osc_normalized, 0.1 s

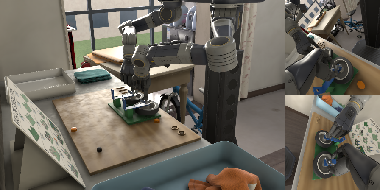R 381 -67 102, 0 -2 -100, 47 88 -2, 15, tips 15 26 125, 15 68 125, 6 44 74, -10 41 66, -22 39 59. L 382 73 103, 0 0 -100, 40 92 1, 15, tips 15 -26 125, 15 -68 125, 6 -43 74, -10 -40 66, -21 -39 59. Base. Camera 876 1076 555, -40 -84 -37, -90 44 -3

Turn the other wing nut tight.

[0.000, 0.007, 0.003, -0.003, 0.000, 0.247, 0.68, 0.000, 0.000, 0.000, 0.000, 0.000, 0.000, 0.000, 0.000, 0.000, 0.000, 0.000, 0.000, 0.000, 0.000, 0.000, 0.002, 0.000, 0.001, 0.003, -0.004, 0.253, 0.70, 0.000, 0.000, 0.000, 0.000, 0.000, 0.000, 0.000, 0.000, 0.000, 0.000, 0.000, 0.000, 0.000, 0.000, 0.000, 0.000, 0.000, 0.000]
